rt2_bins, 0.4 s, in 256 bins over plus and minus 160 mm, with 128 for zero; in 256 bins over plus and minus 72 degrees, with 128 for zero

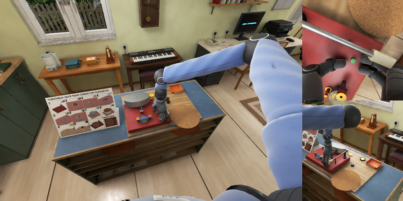R 689 -141 920, 0 0 -100, -87 -50 0, 33, tips 0 -28 159, 15 28 160, -15 26 160. Base. Head -7 46. Camera 138 -15 1679, 69 -8 -72, -12 -99 0

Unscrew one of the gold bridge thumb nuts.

0 128 128 178 128 128 107 201 128 128 128 128 128 128 128 128 128 128 128 128 128 128
